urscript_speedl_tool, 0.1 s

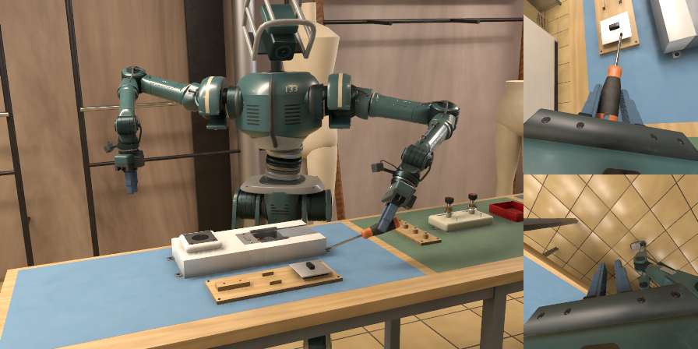R -434 420 1642, 0 100 -1, 24 1 97, 16. L 295 452 1288, -50 79 -35, -2 40 92, 33. Base. Camera 556, -1 23 97, 100 3 0

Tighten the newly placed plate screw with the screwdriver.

speedl(in_tool([0.000, 0.000, 0.000, 0.00, 0.00, 0.00]), a=5) # right
rq_move(218) # right
speedl(in_tool([0.274, -0.042, -0.012, 0.11, -0.50, 1.01]), a=5) # left
rq_move(254) # left
set_base([0.000, 0.000, 0.00])
